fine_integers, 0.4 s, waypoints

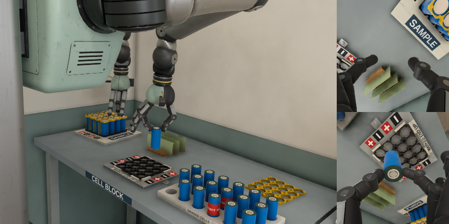R 434 32 180, 4 12 -99, -77 63 5, 25, tips 0 -22 144, 23 78 145, 0 21 146, -23 78 145. L 548 347 156, 0 0 -100, 78 62 0, 47, tips 0 34 145, 23 -100 132, 0 -32 147, -23 -100 132. Base. Camera -371 -715 511, 73 64 -25, 67 -74 5
43406,3230,17963,-13042,27616,1438,2532,0,-2165,14425,2303,7809,14510,0,2137,14613,-2303,7839,14459,54822,34660,15601,13592,28283,29,4744,0,3353,14492,2303,-9977,13171,0,-3162,14683,-2303,-9974,13173,0,0,0

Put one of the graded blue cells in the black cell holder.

47257,10755,16080,-13880,26635,1776,1056,0,375,13263,2303,7809,14510,0,-1673,12618,-2303,7783,14475,54797,34657,15598,13601,28288,21,4727,0,3334,14489,2303,-10287,12866,0,-3111,14695,-2303,-10285,12868,2,-5,-1
